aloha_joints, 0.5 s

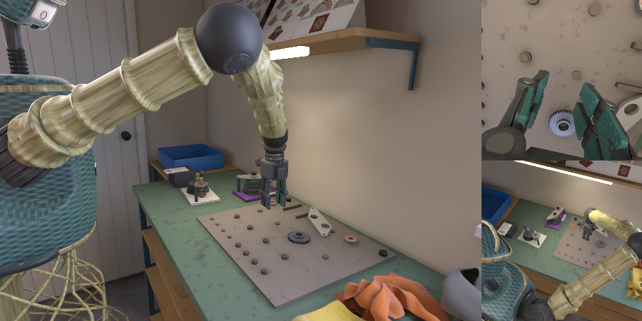R joints 124 36 41 105 -67 -59 -38, 739 -202 107, 0 0 -100, 100 -3 0, 46. Torso joints 645. Base. Camera 236 -998 499, 42 87 -26, 90 -43 0
[2.160, 0.622, 0.719, 1.827, -1.174, -1.035, -0.655, 0.41, 0.645, 0.000, 0.000, 0.000]

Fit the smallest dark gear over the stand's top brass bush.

[2.135, 0.724, 0.679, 1.735, -1.185, -1.055, -0.827, 0.41, 0.644, 0.000, 0.000, 0.000]
